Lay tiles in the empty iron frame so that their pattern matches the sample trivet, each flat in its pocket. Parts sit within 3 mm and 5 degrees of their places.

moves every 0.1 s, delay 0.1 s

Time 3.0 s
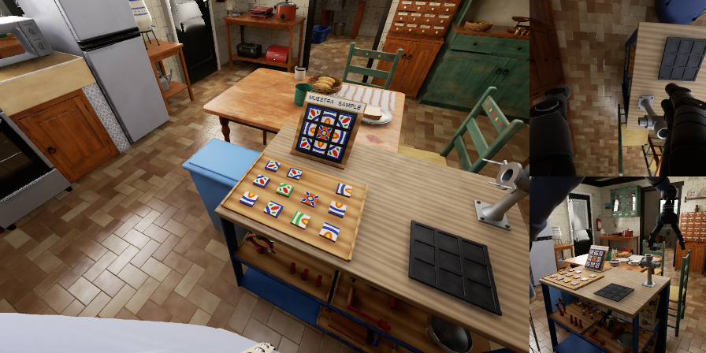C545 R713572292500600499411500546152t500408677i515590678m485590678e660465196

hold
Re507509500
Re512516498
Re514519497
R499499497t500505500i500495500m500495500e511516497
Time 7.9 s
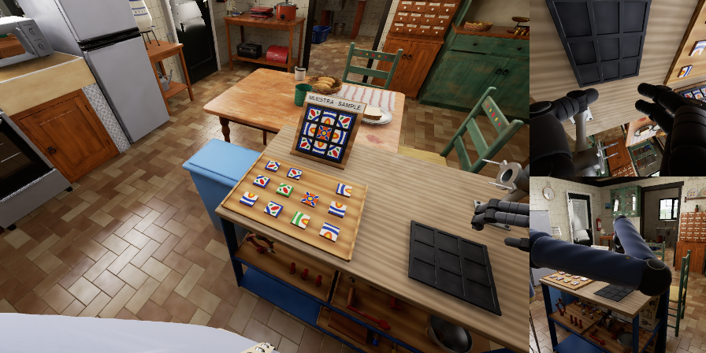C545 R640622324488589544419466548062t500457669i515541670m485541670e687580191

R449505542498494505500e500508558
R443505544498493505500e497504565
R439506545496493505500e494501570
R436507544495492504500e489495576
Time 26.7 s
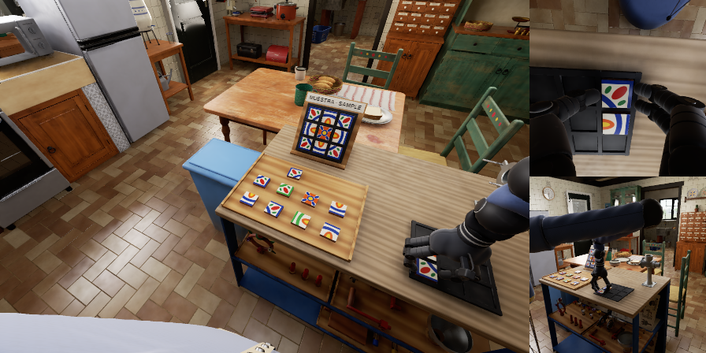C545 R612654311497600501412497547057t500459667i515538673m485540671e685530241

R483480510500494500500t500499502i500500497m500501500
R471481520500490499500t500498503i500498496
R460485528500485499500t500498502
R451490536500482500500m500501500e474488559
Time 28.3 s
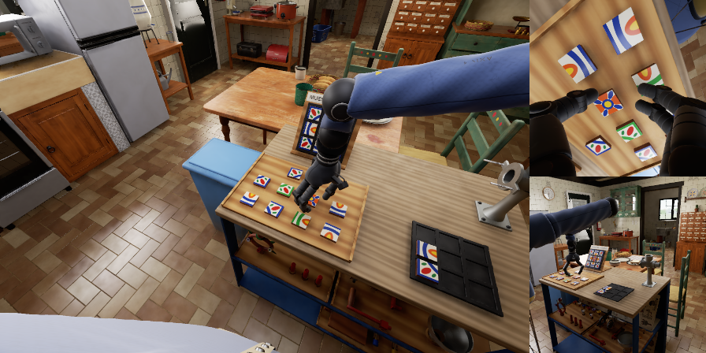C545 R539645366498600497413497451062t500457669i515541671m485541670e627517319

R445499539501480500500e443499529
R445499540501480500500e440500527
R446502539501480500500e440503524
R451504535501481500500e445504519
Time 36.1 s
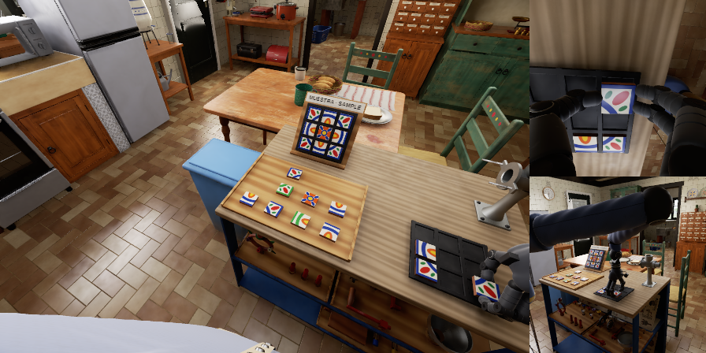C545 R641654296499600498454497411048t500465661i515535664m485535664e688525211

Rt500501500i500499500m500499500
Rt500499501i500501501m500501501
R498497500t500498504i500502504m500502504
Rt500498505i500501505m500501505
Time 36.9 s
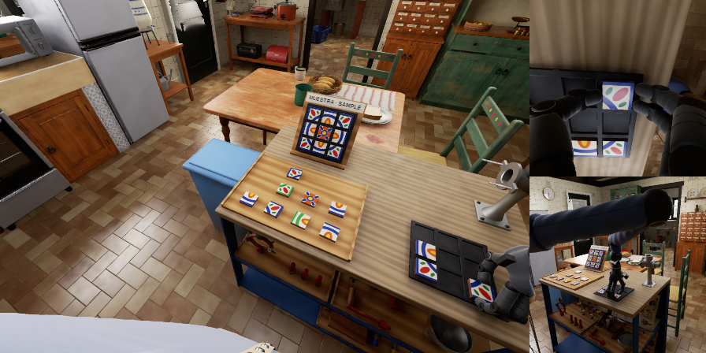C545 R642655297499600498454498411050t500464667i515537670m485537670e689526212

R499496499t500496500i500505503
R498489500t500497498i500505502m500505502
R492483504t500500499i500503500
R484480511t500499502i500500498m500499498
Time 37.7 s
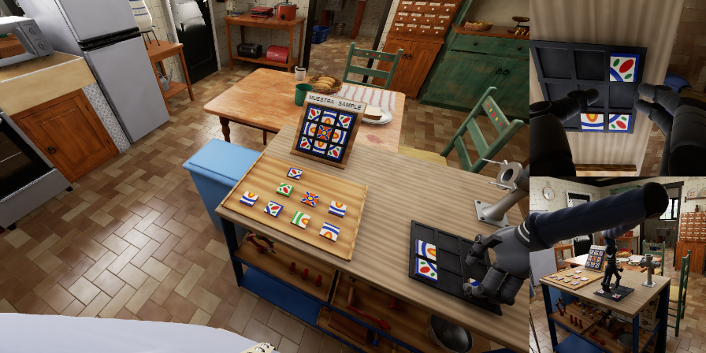C545 R631646306499600498454498411061t500458669i515541671m485541671e685518225

R447497543e480493568
R446497543e477494566
R447498542t500499500e474496563
R447499543e471498561
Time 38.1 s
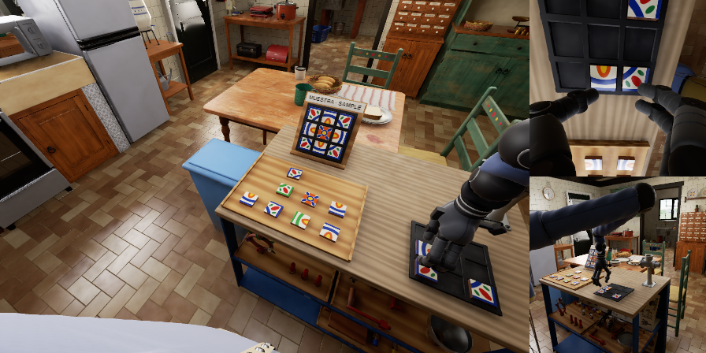C545 R610645324499600497454497411061t500458669i515541671m485541671e677513255

R447499544e469501559
R447499543e466501556
R447500543501499501500
R448501543
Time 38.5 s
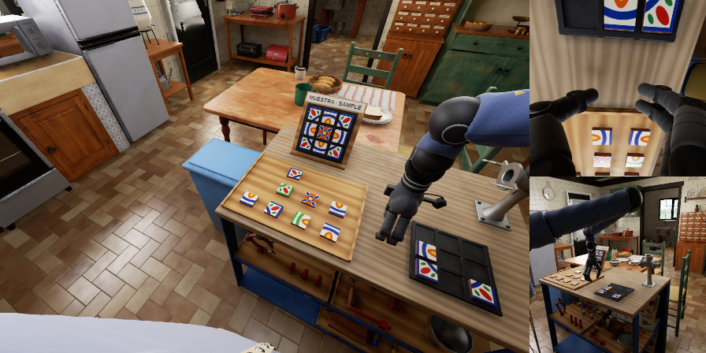C545 R588645342499600497454497411062t500457669i515541671m485541671e662512282

R452502539e464507545
R458503533e468506537
R471503523
R483503513
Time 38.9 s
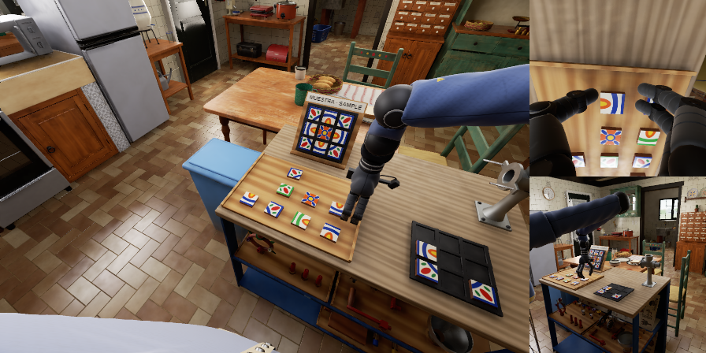C545 R568646359499600497455497411062t500457669i515541671m485541671e646514302

R492501505
hold
hold
hold
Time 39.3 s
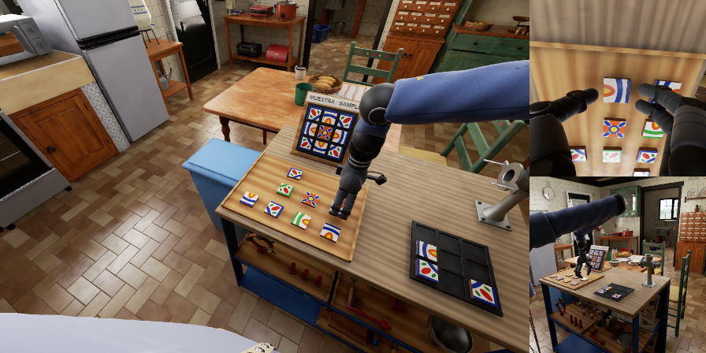C545 R564647363499600497455497411062t500457669i515541671m485541671e643515306

R497509501
R496518502
R496521502
R498517500t500502498i500496494m500496494
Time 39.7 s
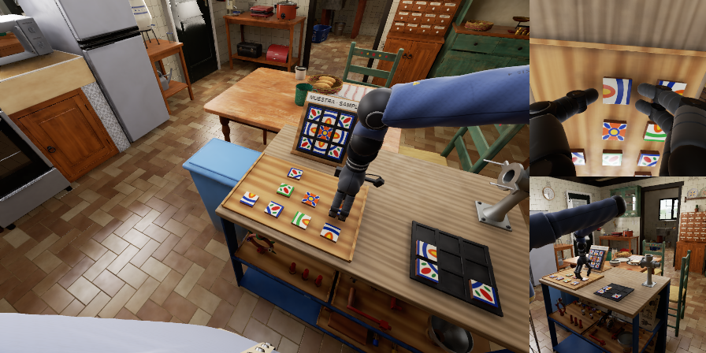C545 R563651363498600498455497411062t500457669i515541671m485541671e642518308

R499510499t500509491i500489489m500489489
R499506498t500508496i500500501m500500501
R499505498t500504499i500500502m500501502
R499504499t500501501i500501502m500501502
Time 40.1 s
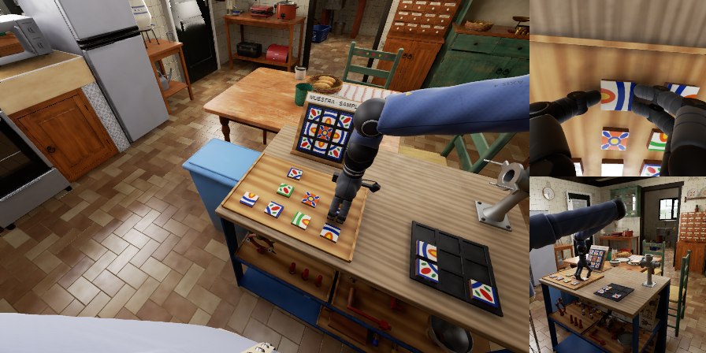C545 R563656364499600498455498411049t500463663i515534664m485534664e642522309

Ri500498499m500497499
Rt500503500m500498499
Rt500504499i500497499m500498499
Rt500505499m500497499
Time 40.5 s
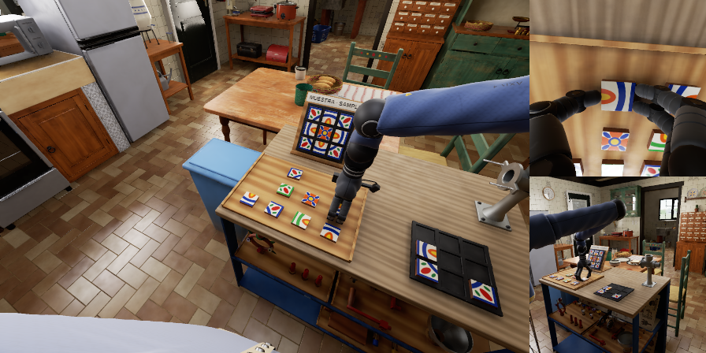C545 R563657364499600498455498411049t500464663i515536666m485536666e642522309

hold
Rt500505499i500496499m500497499
R499501499
R499495499e498496500
R500487498
R506479495500496500500t500504498i500496498m500496498
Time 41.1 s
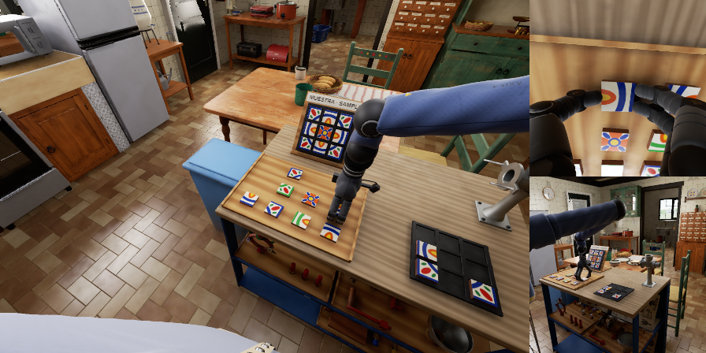C545 R563656363499600498455497411048t500465662i515535665m485535665e642521309

R514476490500492500500
R528478482500485500500
R540482475500479499500e527481465
R549488469499475499500e532484458
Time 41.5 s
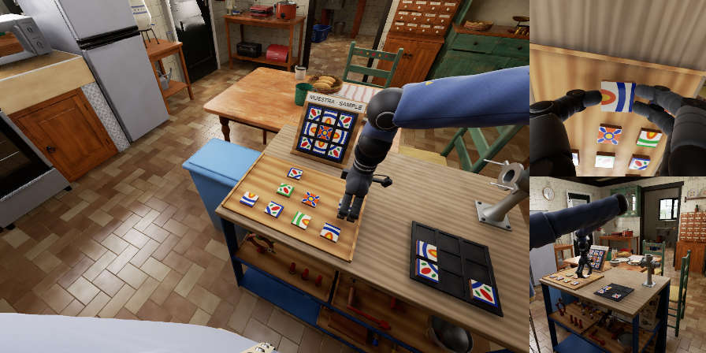C545 R570648359499600498466498406048t500464662i515535664m485535664e647514301

R553493467499472500500e534488453
R555497466499471500500e534492450
R555497466499471499500e533494449
R556498465499470499500t500505498m500497499e531496447
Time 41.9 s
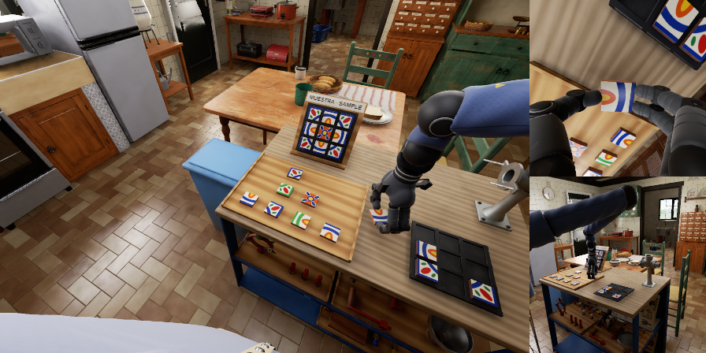C545 R592645346500600498505498400048t500464662i515535664m485535664e661508282

R555499465499470499500e529498446
R556499465500470499500e526499444
R556499465499471499500e525501442
R556501465499471499500e522505443
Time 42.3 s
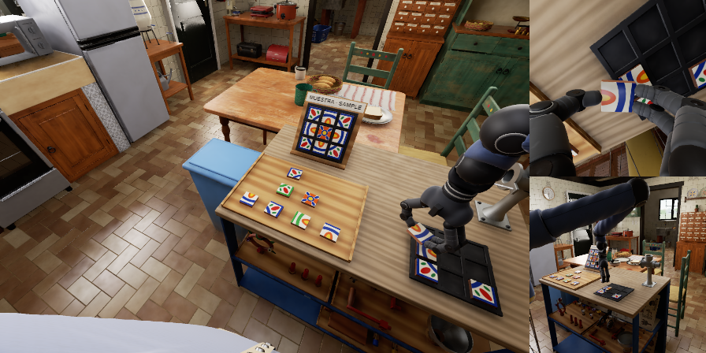C545 R616645331501600498548498412048t500464661i515535664m485535664e673507258

R555505466499471499500
R549509469500473499500e523529444
R541511474500477499500e523543449
R530511480499484499500e516536464
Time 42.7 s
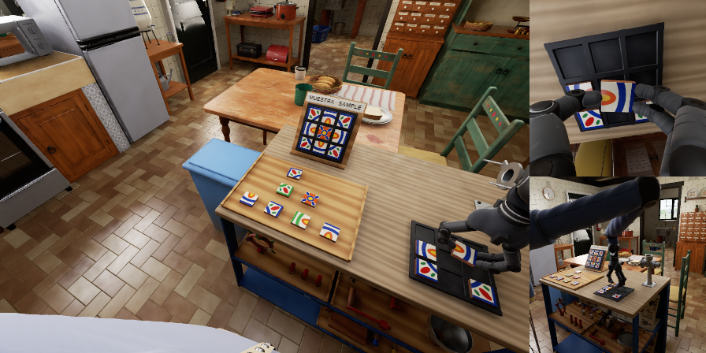C545 R637647318501600499577498436048t500465661i515535664m485535664e683512233

R518508489499490499500e507517482
R507503496e502505494
hold
hold
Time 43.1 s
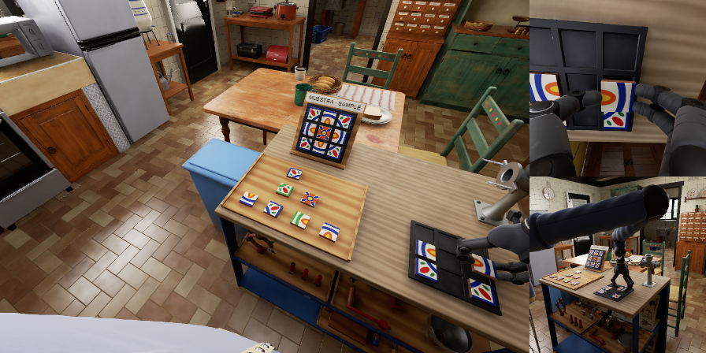C545 R648652311502600499589498454048t500465661i515535664m485535664e686521223

R499499499
hold
hold
R499503500
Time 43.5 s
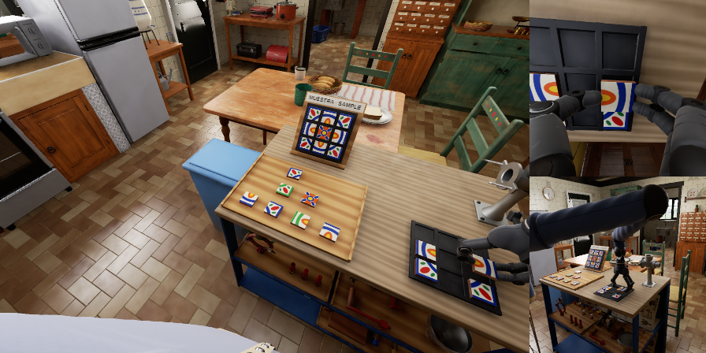C545 R648652311502600498589497454048t500465661i515535664m485535664e686521223

R499508499
R499511499t500505497i500496498
R499510499t500504498i500497499m500497499
Rt500501500i500499500m500499500
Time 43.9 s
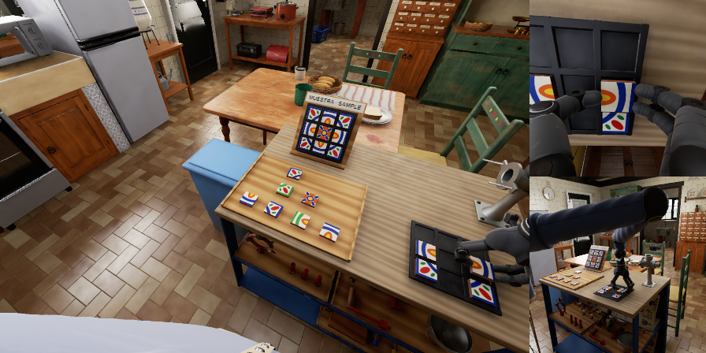C545 R648655311502600498589497454048t500465661i515535664m485535664e687523224

R499498500t500499502i500501502m500501501
Rt500498504i500502504m500502504
Rt500497506i500501505m500501505
Rt500497506i500503505m500503505
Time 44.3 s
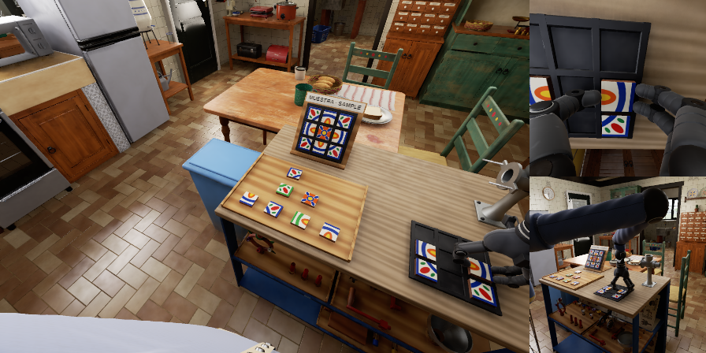C545 R648656311502600498589497454051t500463663i515537666m485537666e687524224

Rt500493507
Rt500493505i500503503m500503503
R499501500t500493503
R498496500t500493501i500501500m500500501
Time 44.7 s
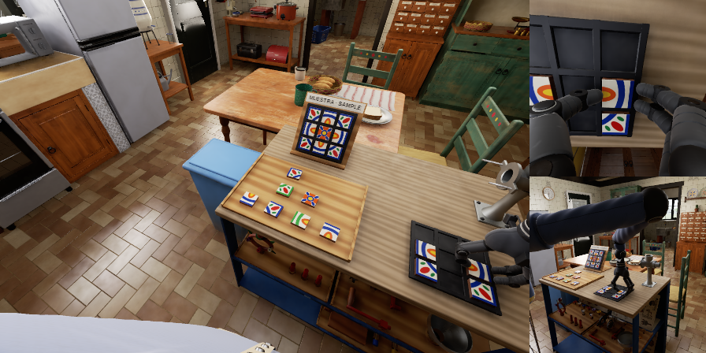C545 R649655311502600499589498454052t500465667i515539671m485540671e687524224

R497489500500500499500t500493500i500499499m500499499
R491483505t500497499
R483480511t500499500i500501499m500501499e495487515
R470481523t500499502e491484533
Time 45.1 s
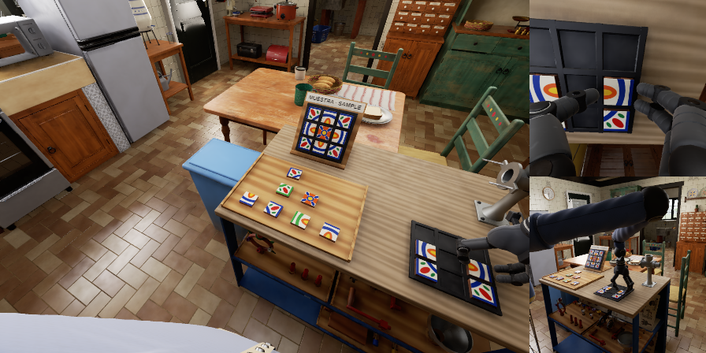C545 R647651312502600499589498454059t500458668i515539671m485539671e686522223

R459484533500499500500t500499501i500502500m500502500e487485547
R450489540e483489558
R445493544e479492564
R444497544e476495565
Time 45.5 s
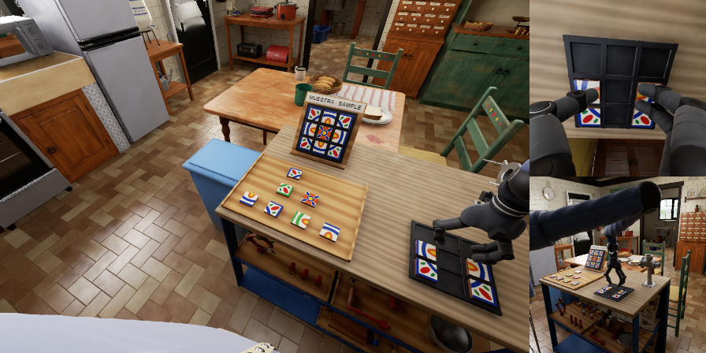C545 R632645325503600499589497455061t500457669i515541671m485541671e681515243

R443498544500499500500e473498564
R443499544e470500562
R443499544e468500558
R443498545e466503556
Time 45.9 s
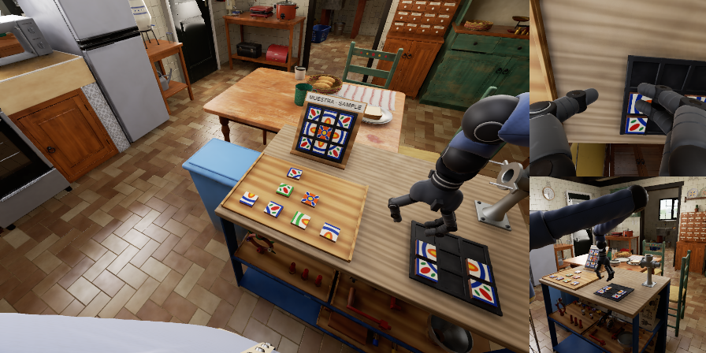C545 R609645344503600498589496455062t500457669i515541671m485541671e669512271

R444499544501499501500e463504553
R443499544
R443499544
R444499544
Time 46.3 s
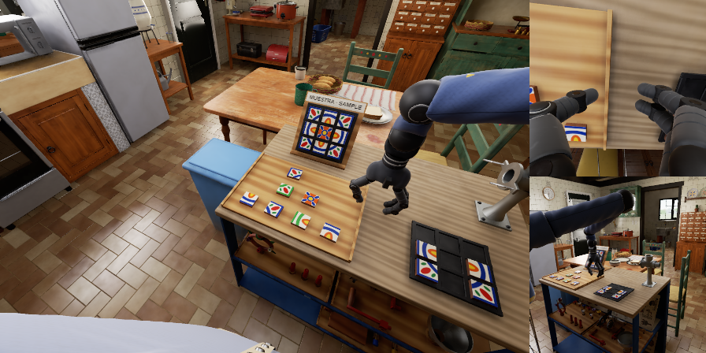C545 R585645363502600498590497456062t500457669i515541671m485541671e652512296

R443498545501499500500e452505545
R443499544e447505544
R443499544
R443500544
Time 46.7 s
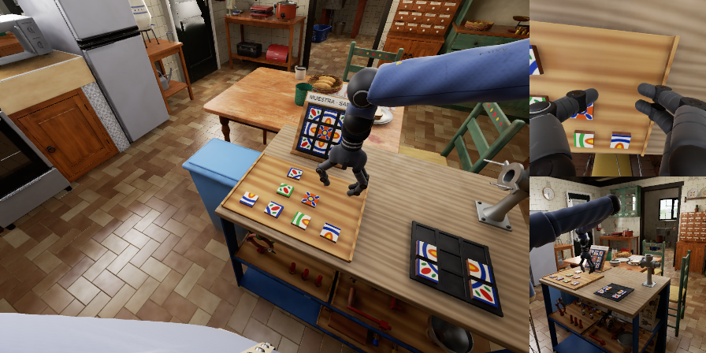C545 R562645382503600498590497457062t500457669i515541671m485541671e631514316

R445501544
R450503539501499500500
R457503534
R470503524
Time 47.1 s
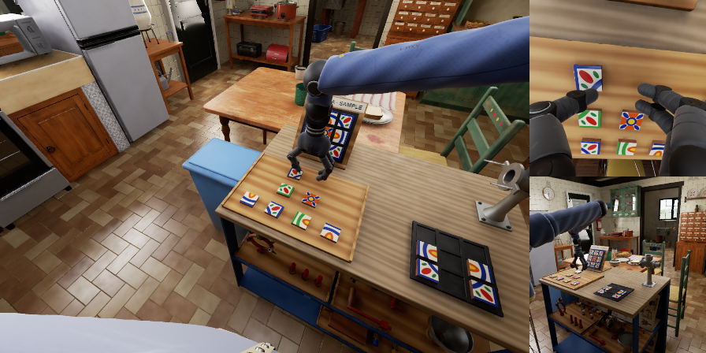C545 R539646401503600498590497457062t500457669i515541671m485541671e607519331

R481502514
R492501506
hold
hold
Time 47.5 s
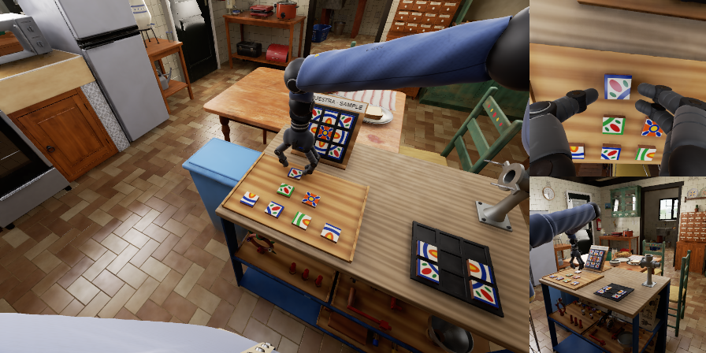C545 R530647408503600498590497457062t500457669i515541671m485541671e597521335

hold
hold
hold
hold
R500499498
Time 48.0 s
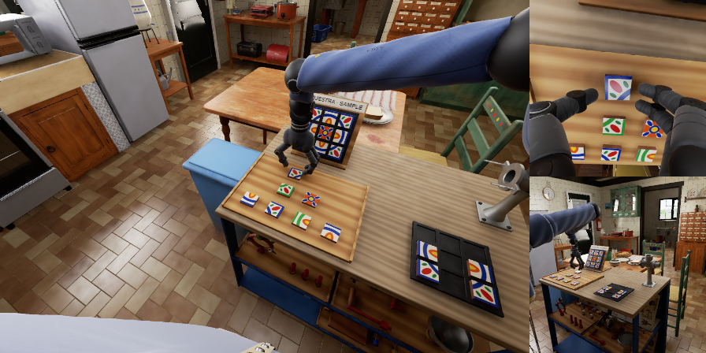C545 R530647408503600499590497457062t500457669i515541671m485541671e597521335

hold
R499499499
hold
hold
R500509500500499500500
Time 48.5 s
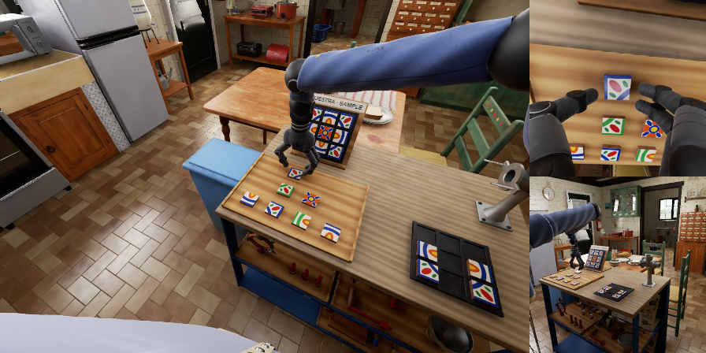C545 R530647408503600499590497457062t500457669i515541671m485541671e597521335

R501518500500498500500
R501521500
R500516500t500502498i500496494m500496494
R499510500t500509491i500490489m500489489
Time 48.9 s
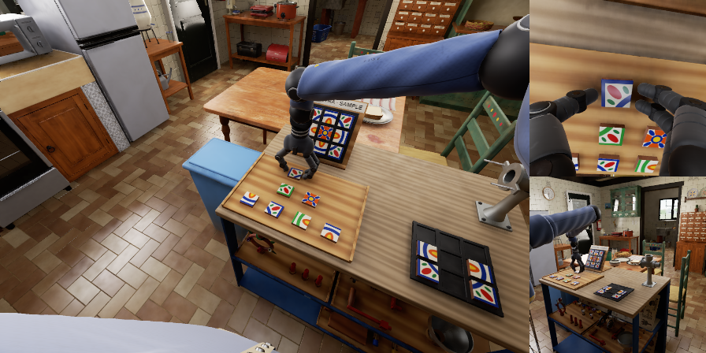C545 R531655408503600499591497459061t500457669i515541670m485541670e597525336

R500506499t500508496i500500501m500500501
R500506499t500504499i500500502m500501502
Rt500500501m500501502
R500504499t500501500i500498499
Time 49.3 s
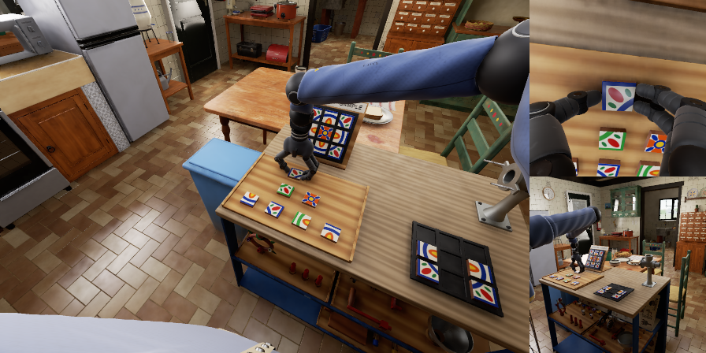C545 R531656409502600499591498459051t500464663i515537667m485537667e598527337

hold
Rt500503500i500497499m500498499
Rt500504500i500497499m500497499
Rt500504499
hold
R500501499t500505499i500497499m500496499
R500495499e497495500
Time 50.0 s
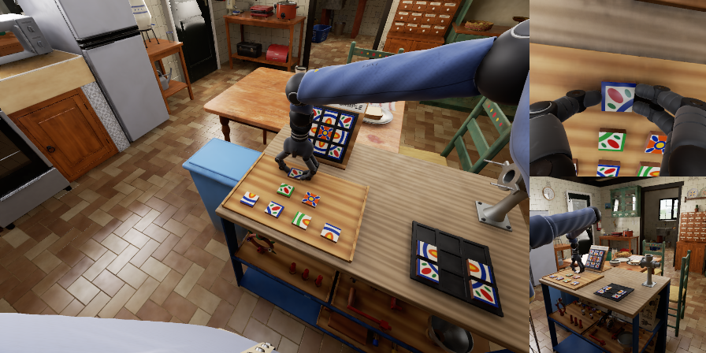C545 R531657409502600499591498459049t500464662i515535665m485535665e597528337

R501487498
R506479495
R514476488t500505498i500496498m500496498
R527478479
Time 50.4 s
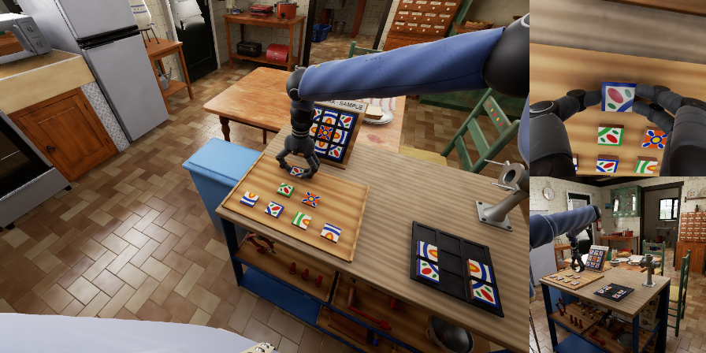C545 R532653408503600499591497459048t500465662i515535665m485535665e599523335

R539482471500501500500
R549488465
R554493462499501500500
R556497460
